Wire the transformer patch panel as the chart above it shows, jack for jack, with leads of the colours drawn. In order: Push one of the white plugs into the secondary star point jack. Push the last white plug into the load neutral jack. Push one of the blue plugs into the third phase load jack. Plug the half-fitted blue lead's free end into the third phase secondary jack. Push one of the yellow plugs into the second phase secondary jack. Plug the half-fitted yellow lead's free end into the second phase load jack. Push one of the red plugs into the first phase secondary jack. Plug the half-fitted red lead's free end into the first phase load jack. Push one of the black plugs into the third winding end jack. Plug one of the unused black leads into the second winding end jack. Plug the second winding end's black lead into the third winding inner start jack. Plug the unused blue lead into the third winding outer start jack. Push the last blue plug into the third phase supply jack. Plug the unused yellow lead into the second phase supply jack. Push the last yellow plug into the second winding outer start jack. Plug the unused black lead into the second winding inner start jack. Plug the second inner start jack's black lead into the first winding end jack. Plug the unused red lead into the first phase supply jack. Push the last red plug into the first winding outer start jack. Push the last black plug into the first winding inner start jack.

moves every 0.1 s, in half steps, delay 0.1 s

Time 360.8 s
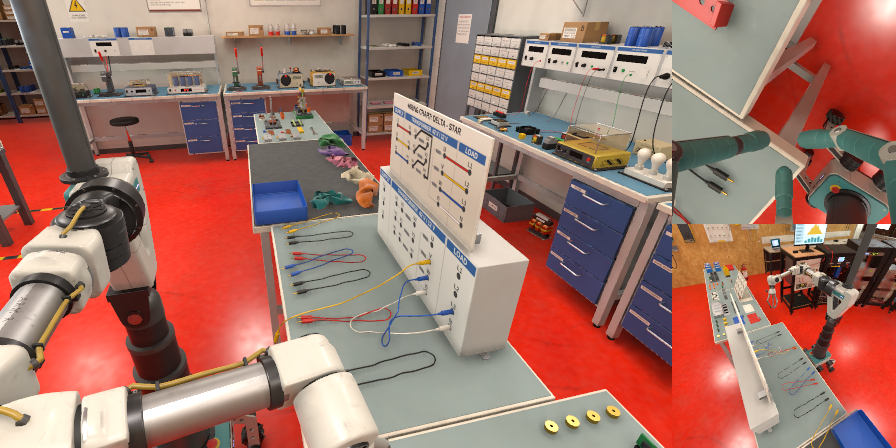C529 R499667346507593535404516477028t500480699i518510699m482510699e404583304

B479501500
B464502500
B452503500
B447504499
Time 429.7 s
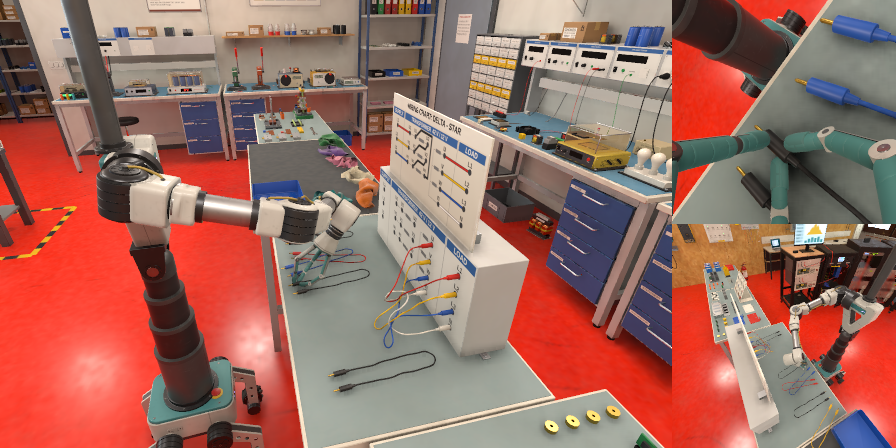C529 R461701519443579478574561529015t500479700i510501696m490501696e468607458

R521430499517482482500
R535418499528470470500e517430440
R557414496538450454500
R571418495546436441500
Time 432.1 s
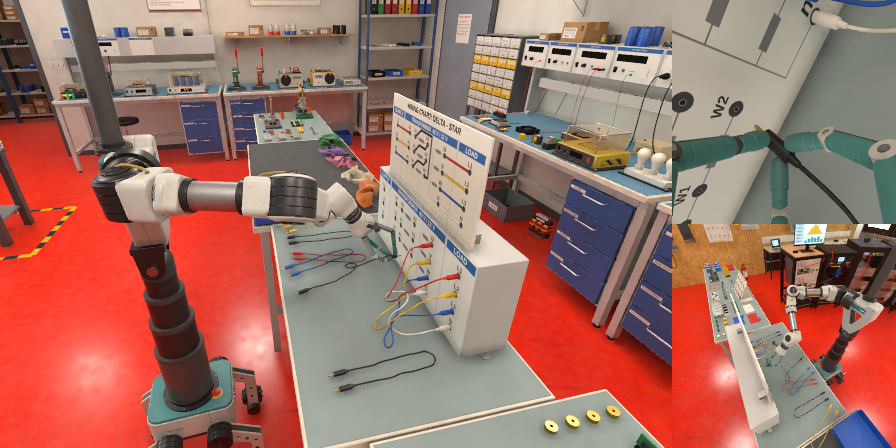C529 R540676520559579513422561487015t500479700i510501696m490501696e471580431

R531504508497494497500
hold
hold
hold
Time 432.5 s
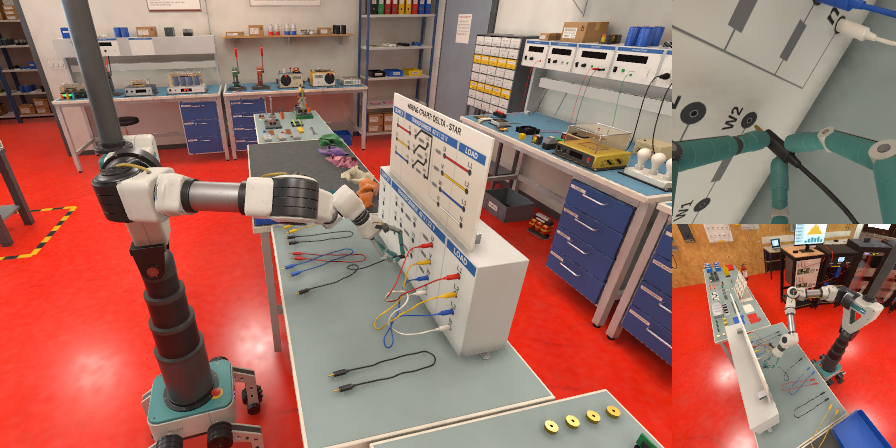C529 R545677521560579513423562483015t500479700i510501696m490501696e471582434

hold
R500498502
R503498503
R507498504
R509496504500500502500
R509496504
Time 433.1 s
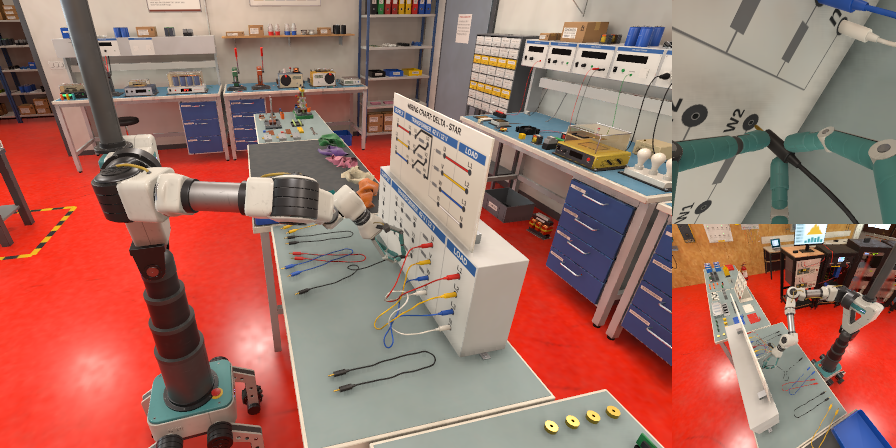C529 R546677521560579513423562483015t500479700i510501696m490501696e471582434

R511496505
R513496505
R513494505
R515494506
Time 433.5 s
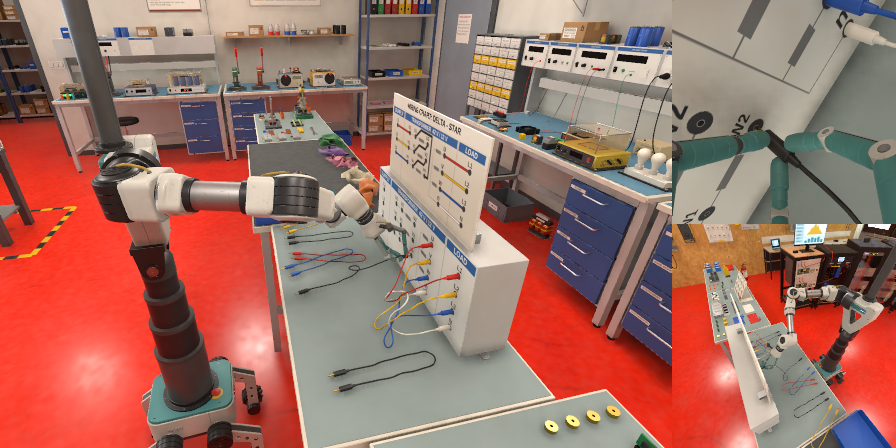C529 R548677522559579513423561483015t500479700i510501696m490502696e471582436

R517494504
hold
hold
hold
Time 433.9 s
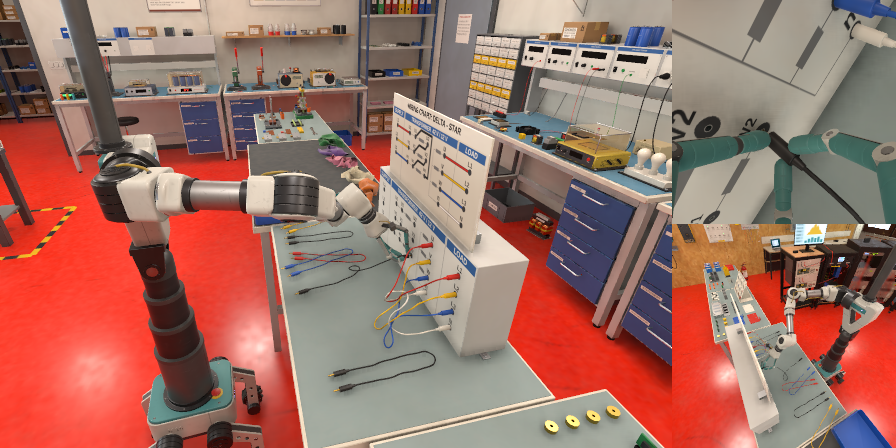C529 R550677523559580513422561482016t500480700i510505696m490505696e471582437

hold
R502494500
hold
R502498500501500488500t500501500i504503503m495504503
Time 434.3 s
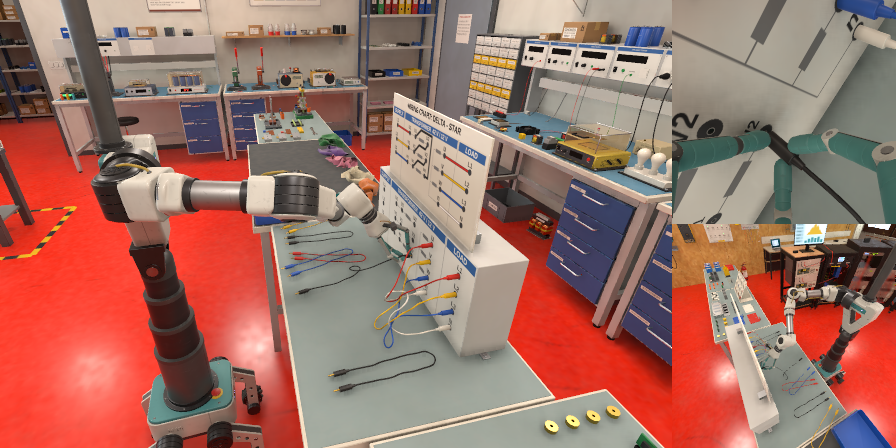C529 R550677523559580513422561482016t500480700i510505696m490505696e471582437

R499500498505500472500t500510497i494497499m506497499
R497506497509500455500t500522492i478487491m522487491
R490508498514500444500t500530487i464480480m536479480
R486508499516500434500t500491504i505506502m497504502
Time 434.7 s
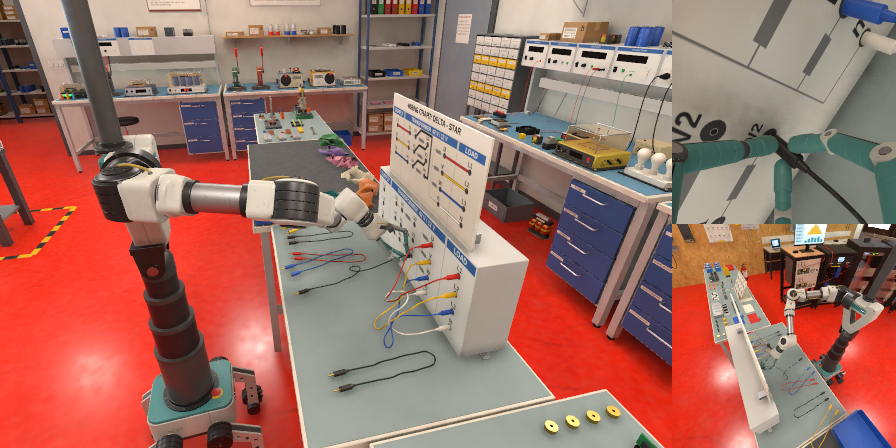C529 R551677522568572515430569484007t500492696i509503697m489504697e471586435

R482512498517500430500t500483508i507508504m495508504
R474518498518500428500t500482507i508509504m494510504
R464522497517498430500t500496501m496507502e469630500
R459520498516498434500t500502499i500500499m499502500
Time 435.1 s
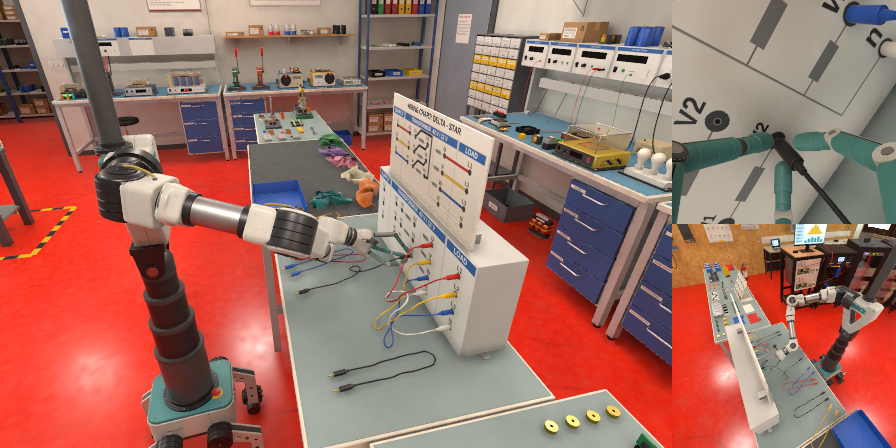C529 R551677522589542519460591491023t500481701i515509700m485509700e469603431

R460518496515498442500t500503499i498498499m501498499
R467512498511498455500m502497499
hold
hold
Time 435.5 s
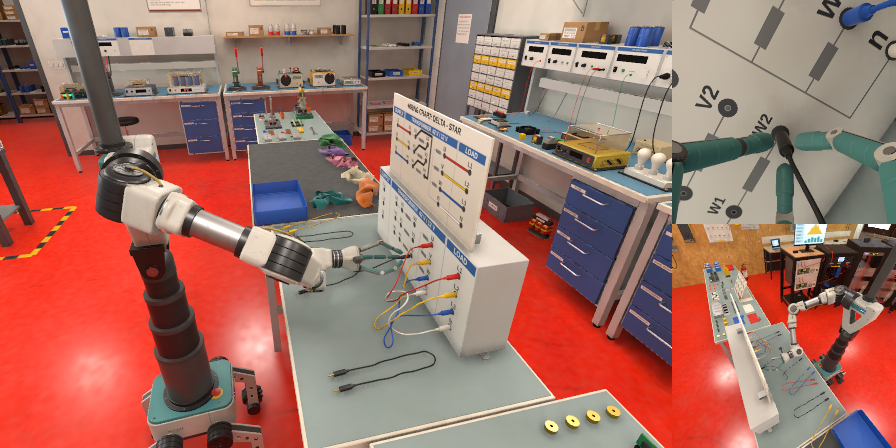C529 R546678521597509522491600498021t500483700i514509700m485509700e464620433

hold
hold
hold
R498500501t500505500i496497500m504497500
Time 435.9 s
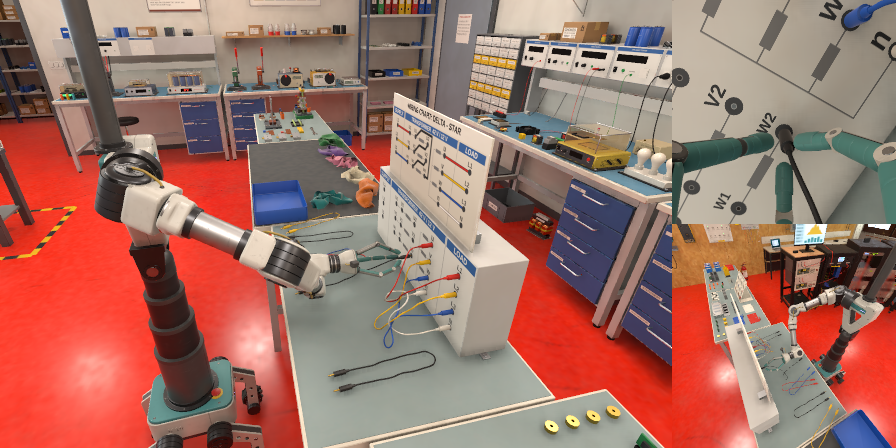C529 R545678521597504522497600499020t500483700i514508699m486509700e463622434

R496500501
R496502501t500505500i496497500m505497500
R498500501t500505500i496498500m505498500
R501496502t500505500i496498500m505498500
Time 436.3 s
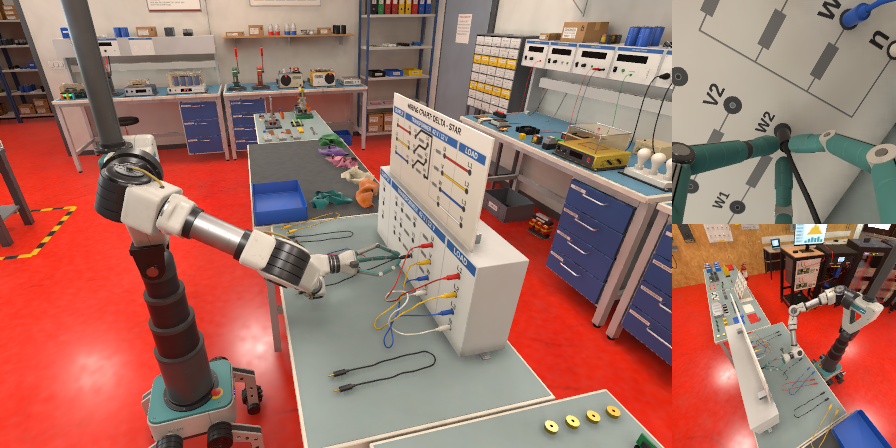C529 R545678521597504522496600499009t500489700i510505700m491505700e463622434

R505492503t500505500i495498500m505497500
R512490503t500505500i500500499m501500500
R517492504t500503499i496498498m504498498
R524494504t500506497i490494496m510494496
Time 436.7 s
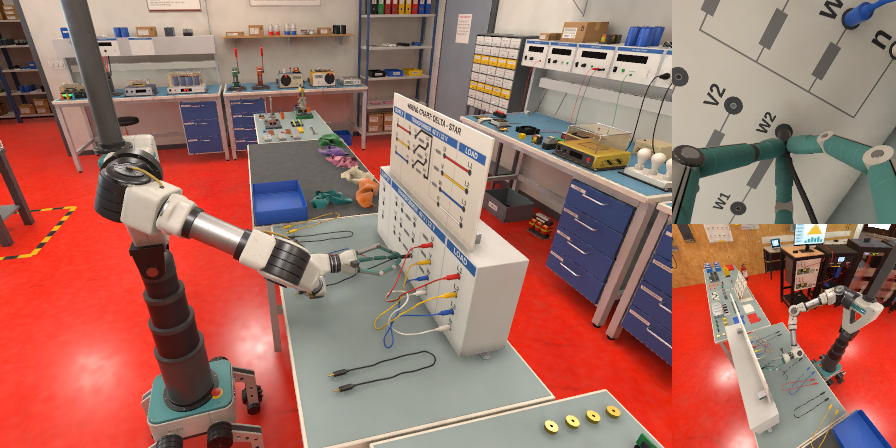C529 R546678522597504522496600499004t500495700i509505700m492505700e463622434

R524494504t500509496i484491495m516491494
R528492503t500510496i483491494m517491493
R533490502
R533490502
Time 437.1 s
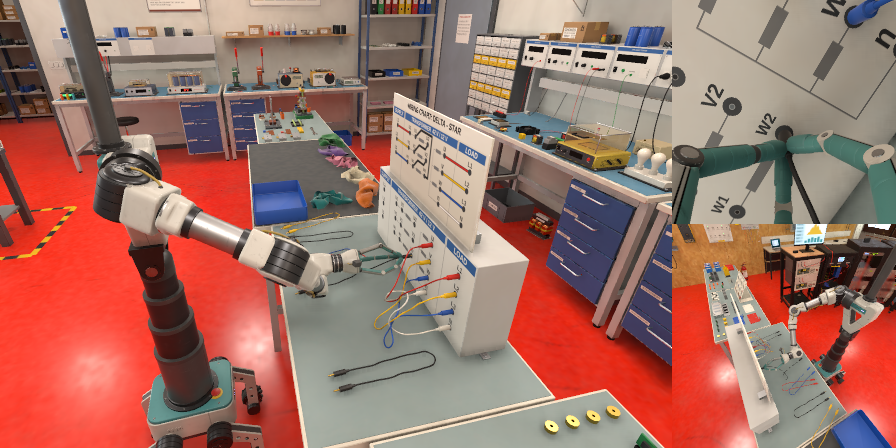C529 R547678522597504523496600499002t500496698i509504699m493504699e463622435

hold
hold
hold
R513494499t500507498i485493495m514493495
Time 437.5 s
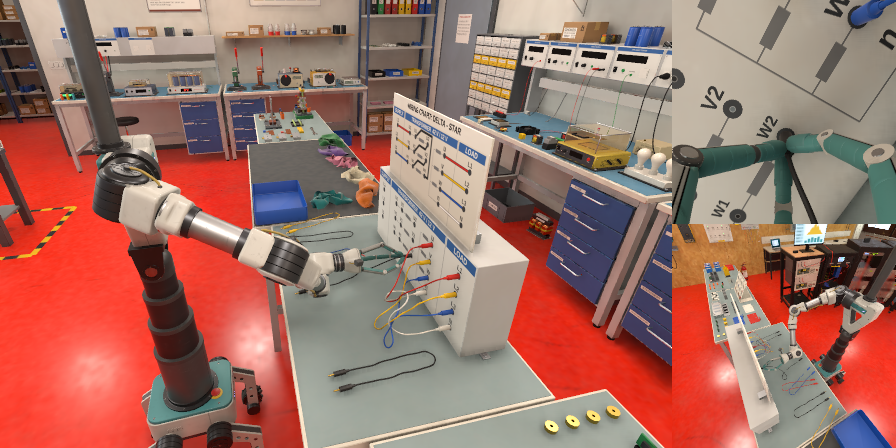C529 R548677522597504523496600499002t500496698i509504699m493504699e463621435

R503494497t500496500i495499498m503499498
R491492494t500485501i507506500m491506500
R475490492500502500500t500482501i512508500m487508500
R455484489499500504500t500486501i513508501m487509501e502488476
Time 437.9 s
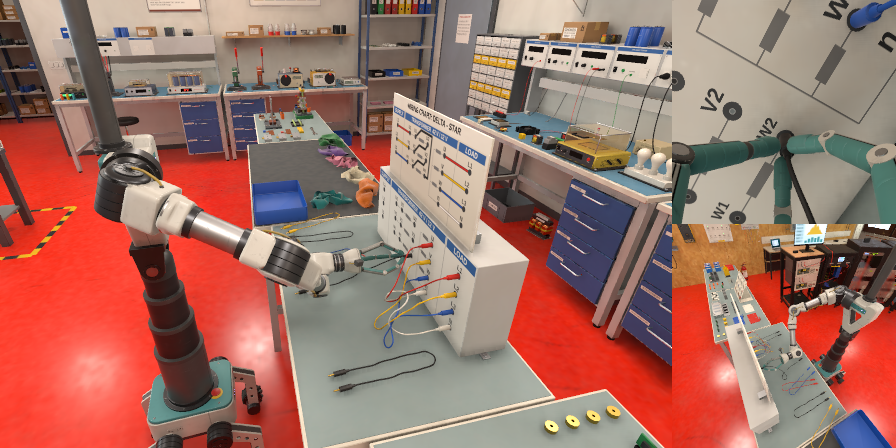C529 R548677522597504522496600499016t500485699i512507699m488507699e463621435

R439478487498500508500t500495500i506503500m494504500e502480467
R429464486497500514500m499501500e505466456
R423448479494500523500
R418434459497502538500
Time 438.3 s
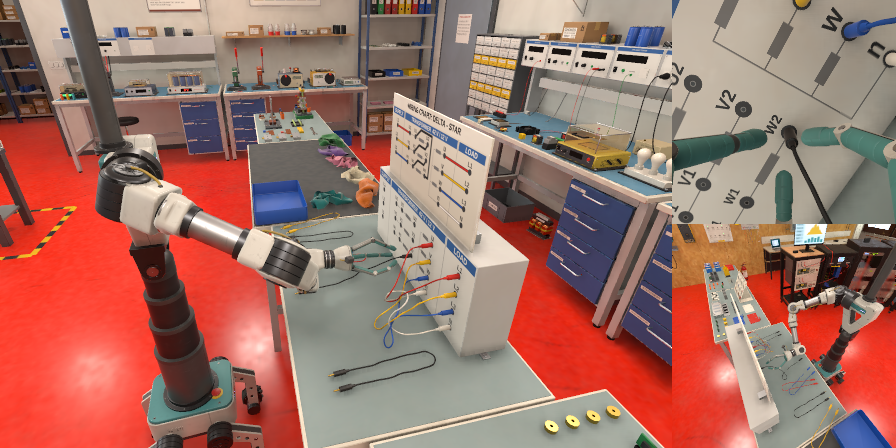C529 R539674519597510522490600498035t500477699i521512699m479512699e464618430

R418422434499504553500
R420420408502508566500
R425422388504510575500e462386354
R428428375508516582500
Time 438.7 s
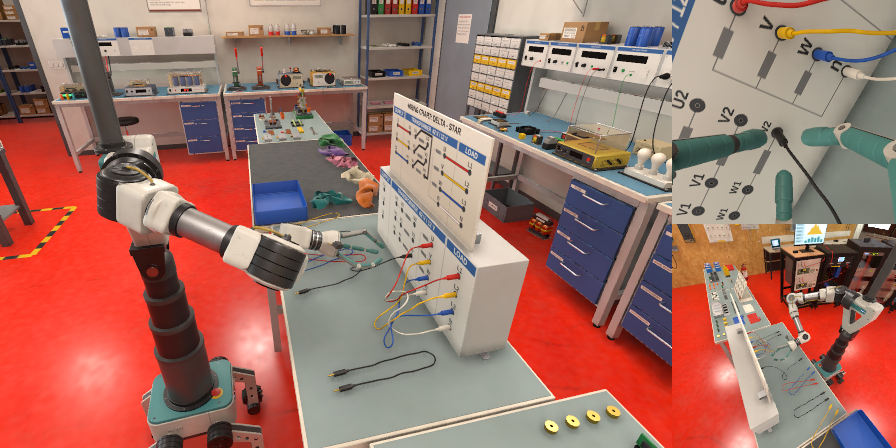C529 R526664507590539519461592498035t500477699i521512699m479512699e463607413

R434436366514524586500
R444452369523542588500
R457468374532560586500
R470484387537576581500
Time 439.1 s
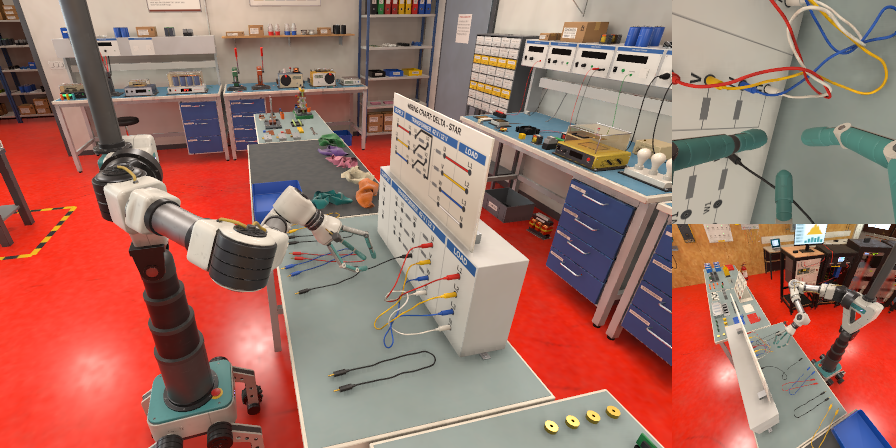C529 R515657485565575512425564515035t500477699i521512699m479512699e453589390

R483494397535590575500e465460458
R490504407531598567500e481470479
R497510415524604562500e495478495
R499514419517610558500e501488502
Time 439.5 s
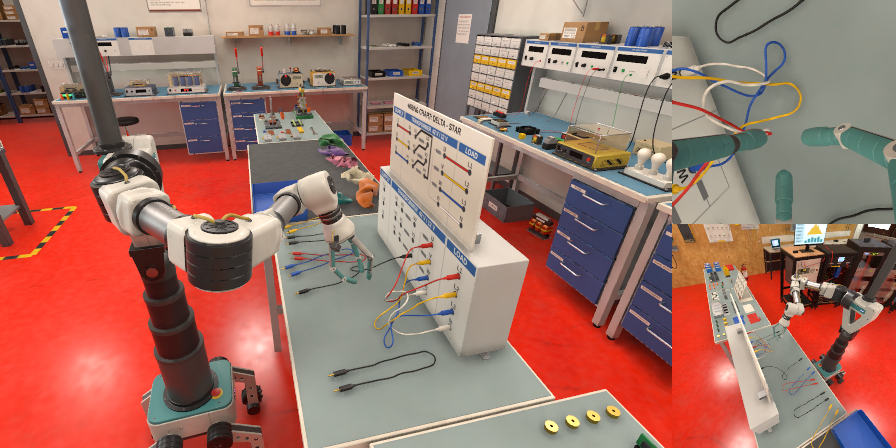C529 R511658467534594505426524564035t500477699i521512699m479512699e447581382

R503516422510612552500
R504520427502614548500
R507524430495614544500
R509524432488616540500e529498534
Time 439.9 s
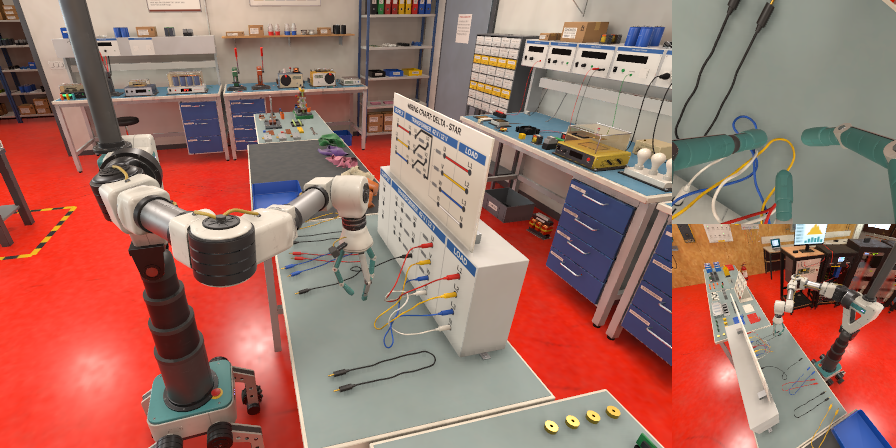C529 R510662454506600498476503597035t500477699i521512699m479512699e448580383

R511526433481616536500e533498541
R512526435473616534500
R514526435468614531500
R513528439460610529500
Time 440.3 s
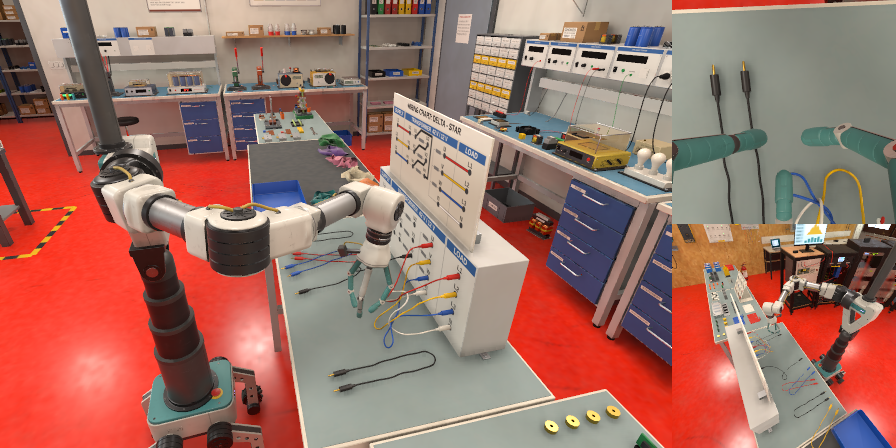C529 R510666442480598492538515591035t500477699i521512699m479512699e453580389

R513530441456604526500
R509528449455592522500e539516567
R509522457459578517500
R506516468467558510500
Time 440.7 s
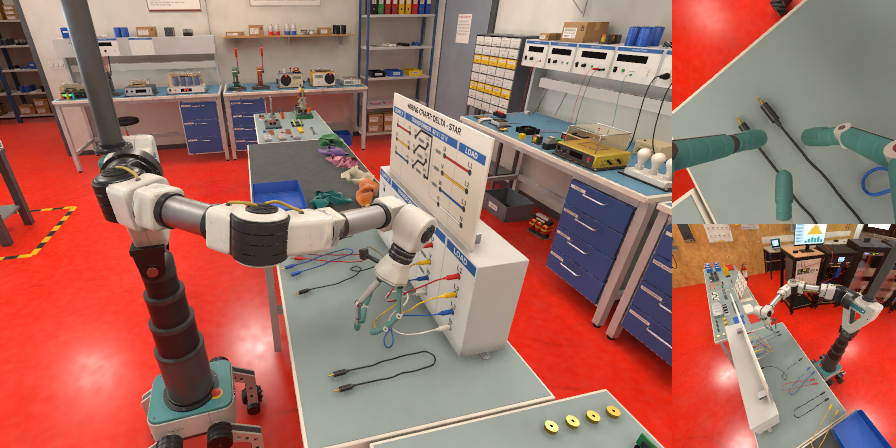C529 R512671432460591487576541550035t500477699i521512699m479512699e460583400

R503510478476540506500
R499504487487522503500
hold
hold
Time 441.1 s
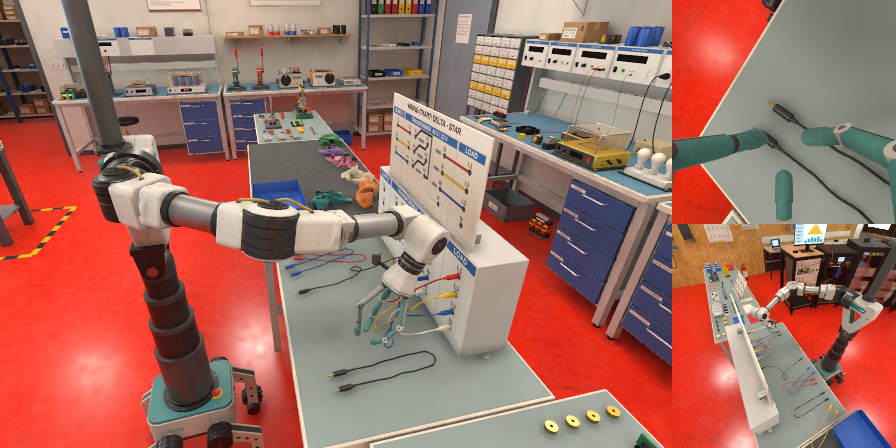C529 R512673428453587486583549526035t500477699i521512699m479512699e463584406

R498498501498500500500
R498498501
hold
R488508499499500504500
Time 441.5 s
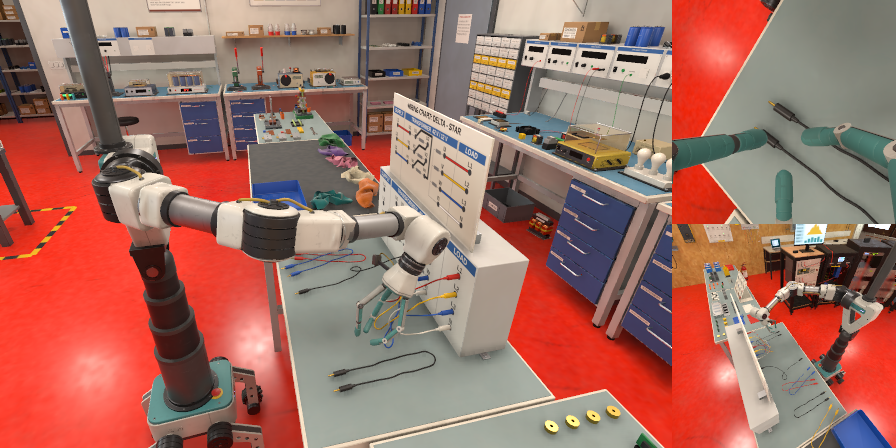C529 R512673428453587485583550525035t500477699i521512699m479512699e463584406

R474528496498500508500t500512496i485492495m515492495
R459552492497500514500t500502500i498499500m501499500
R449570489494498515500t500506499i492496498m508495498
R445576488494498517500t500496503i505503503m495503503
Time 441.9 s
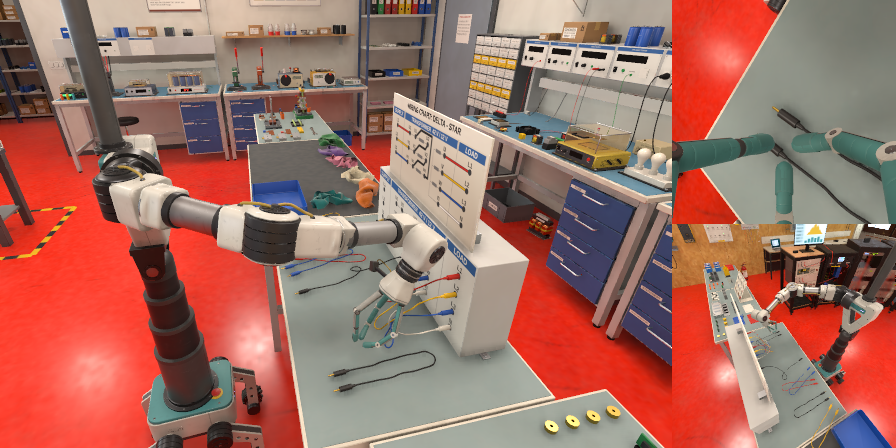C529 R508678427448584484581554525022t500482698i514508698m485509698e463587406

R447578489494498515500m497502502e502544515
R455572491t500496501
R465564491499500506500
R475554494
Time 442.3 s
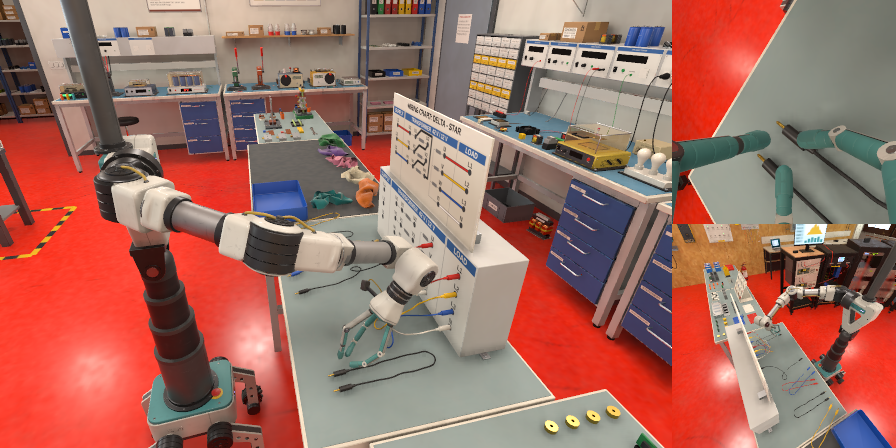C529 R500691425442579481576561524027t500480700i517510700m483510700e463593408

R483546496
R490538500
R492530500
R496520501
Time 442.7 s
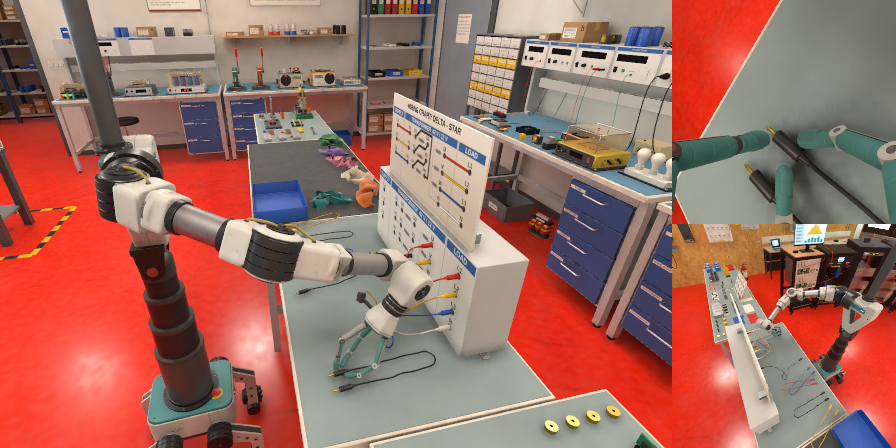C529 R497699424441579482575562523028t500479699i517510700m483510700e463598408

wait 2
Ri501503500
hold
Ri501504501m499504501
Ri488496501m511496501
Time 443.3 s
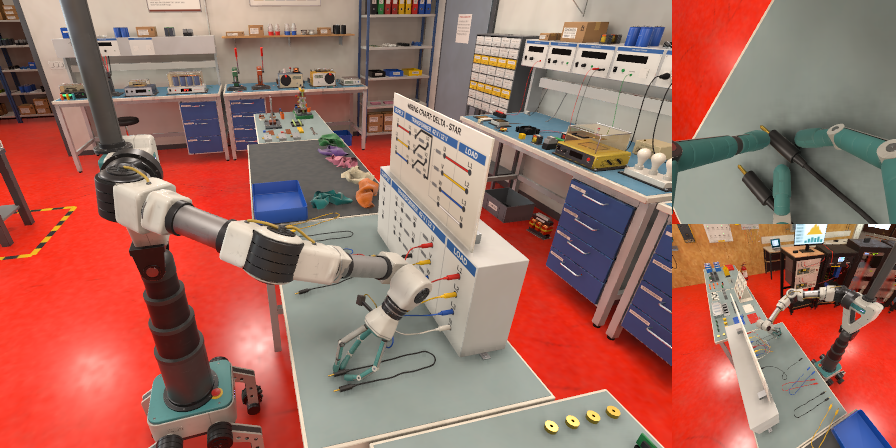C529 R498700424442579482575561524026t500479699i517508699m483508699e463599409

Ri474487489m526487489
Ri478489489m523489489
R496498501i482496491m519496491
Rt500499500i483502494m517501494
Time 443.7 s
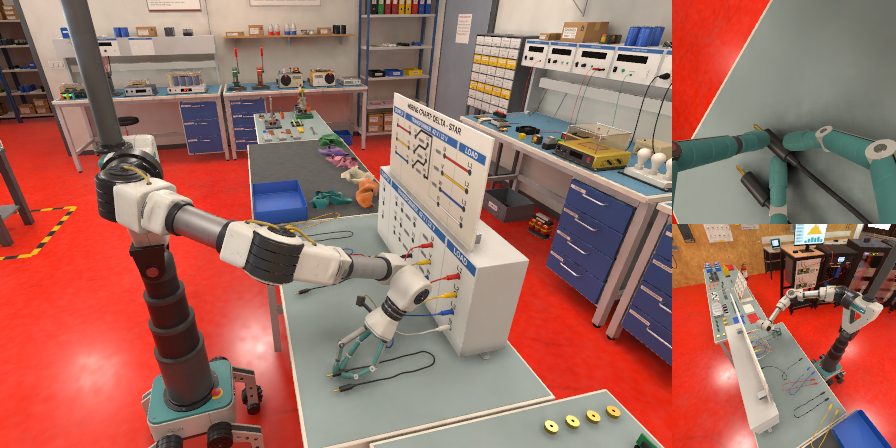C529 R497701424441579482575561524015t500479700i510499696m490499697e463600409

Rt500498501i483502495
Rt500501500i483499494m517498494
hold
hold
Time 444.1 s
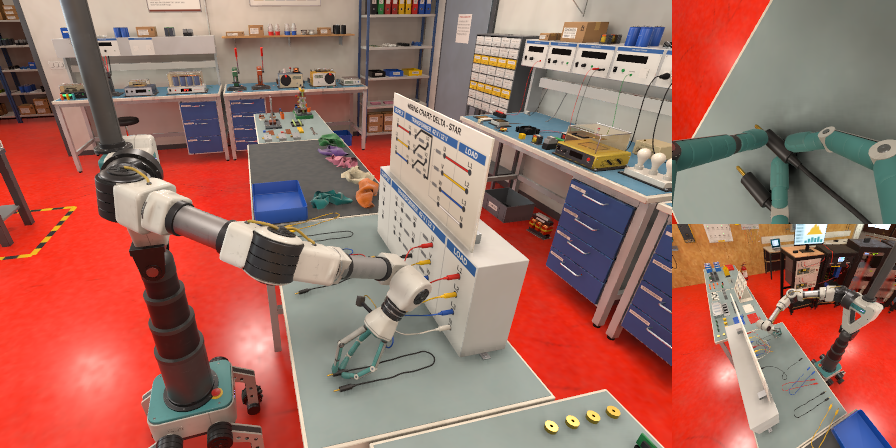C529 R497701424441579482575561524016t500478700i510502696m490502697e463600409

hold
hold
hold
R498494501
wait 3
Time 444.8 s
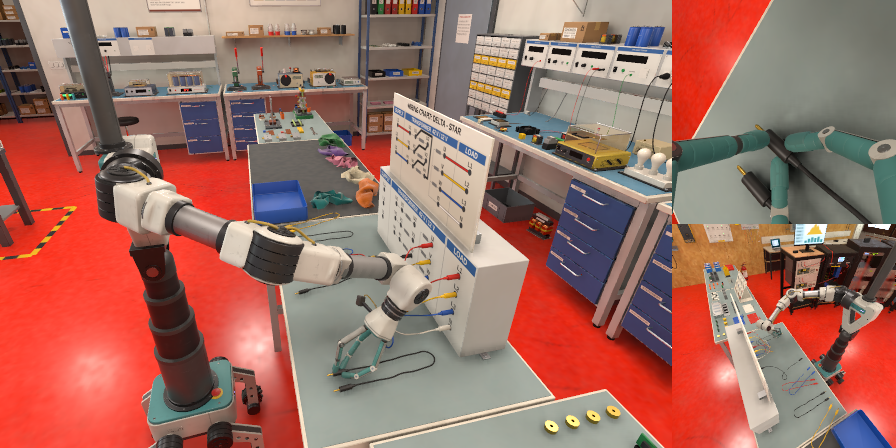C529 R497701424441579482575561524015t500479700i510502696m490501697e463600409

hold
R497478505500498498500
R495458511503498495500
R495434521505496487500e489452460
R494420532509494480500
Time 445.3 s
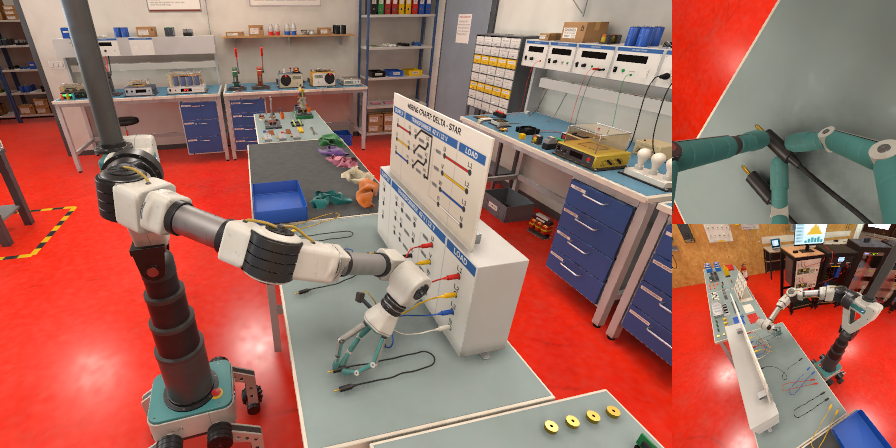C529 R497697425443580482576560525015t500479700i510502696m490501697e462598407

R492410548513490472500
R490404564519486464500
R489400578522482454500
R488396590524478446500
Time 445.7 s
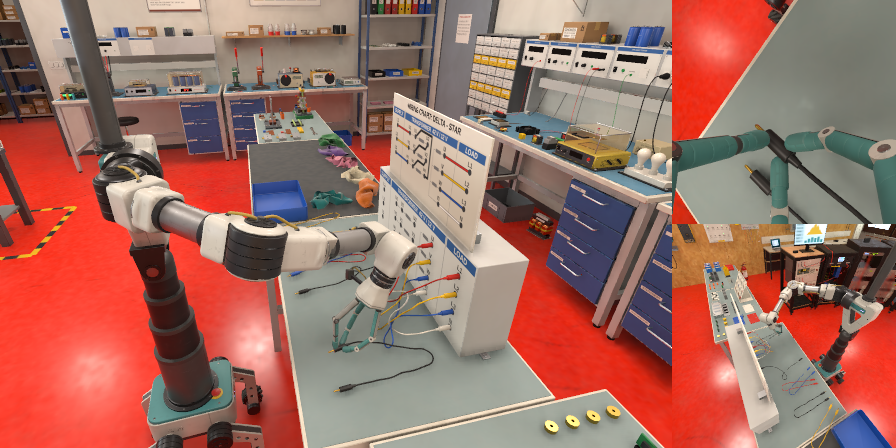C529 R498684433458590485583544534015t500479700i510502696m490501697e458588396

R487396600525474440500
R489398611524466436500
R495406620522448435500e467474461
R501414628518430436500
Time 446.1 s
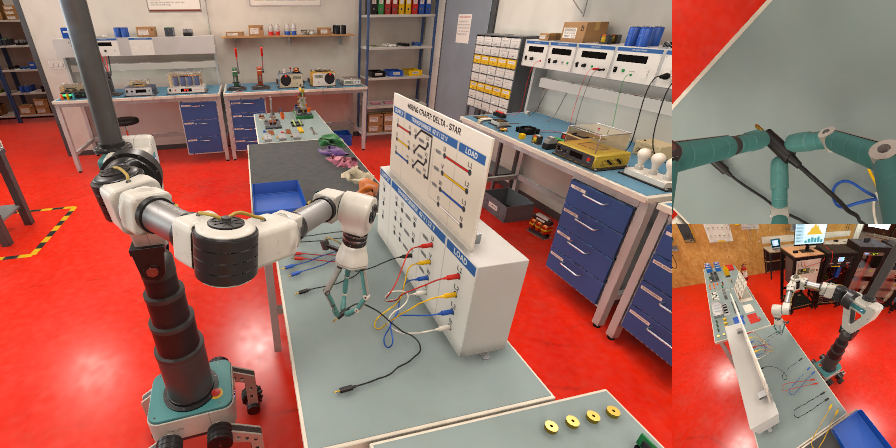C529 R499669449493600494585510551015t500479700i510502696m490501697e449581384

R511428629508412442500
R518444626499400448500
R526462618487392453500e529494534
R531474609477390459500
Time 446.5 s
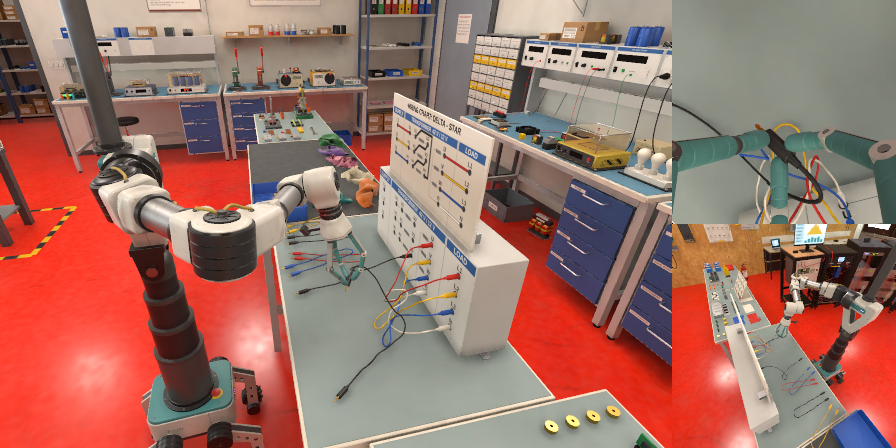C529 R504657470526597503549484585015t500479700i510502696m490501697e448578384

R535484599468388463500
R536490594461390466500
R540498588456390468500e539490557
R541502584451392471500e538484563
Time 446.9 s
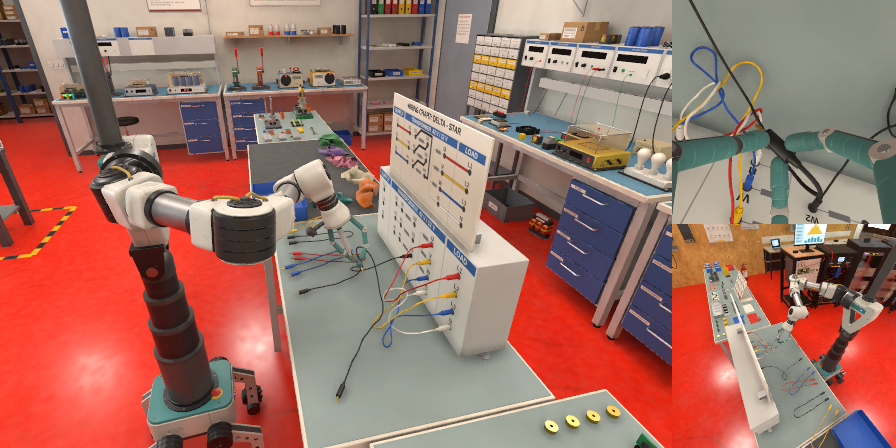C529 R511655487542590508487497599015t500479700i510502696m490501697e455577393

R544506581447392472500e536480569
R546508580445394472500e534480570
R552510581443394471500e532480572
R556512582441398473500e532480580
